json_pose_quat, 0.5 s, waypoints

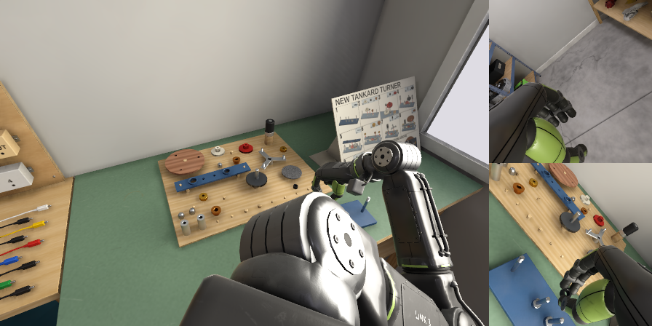R -7 -557 108, -1 -1 -100, 88 -48 0, 7, tips 15 36 124, 23 58 125, 6 58 125, -10 42 56, -22 42 51. L 221 533 284, 1 0 -100, -71 -71 -1, 41, tips 15 -19 124, 21 -75 125, 4 -75 125, -13 -75 121, -28 -76 109. Base. Head -70 40. Camera 46 -79 593, 26 -72 -64, -94 -34 0
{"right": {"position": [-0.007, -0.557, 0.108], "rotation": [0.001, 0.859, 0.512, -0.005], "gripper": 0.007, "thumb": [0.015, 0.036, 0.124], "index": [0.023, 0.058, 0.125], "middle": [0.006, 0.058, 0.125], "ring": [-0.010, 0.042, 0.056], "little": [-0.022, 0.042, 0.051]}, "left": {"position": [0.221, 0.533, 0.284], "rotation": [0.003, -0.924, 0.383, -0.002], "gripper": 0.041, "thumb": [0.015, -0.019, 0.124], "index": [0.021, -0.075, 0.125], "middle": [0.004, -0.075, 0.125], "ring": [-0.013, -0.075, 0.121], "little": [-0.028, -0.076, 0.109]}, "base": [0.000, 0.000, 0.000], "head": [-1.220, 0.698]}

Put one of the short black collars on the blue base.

{"right": {"position": [-0.041, -0.563, 0.100], "rotation": [0.002, 0.920, 0.392, -0.007], "gripper": 0.000, "thumb": [0.015, 0.049, 0.120], "index": [0.022, 0.051, 0.123], "middle": [0.005, 0.050, 0.122], "ring": [-0.010, 0.043, 0.055]}, "left": {"gripper": 0.040, "ring": [-0.012, -0.075, 0.121], "little": [-0.028, -0.077, 0.109]}}
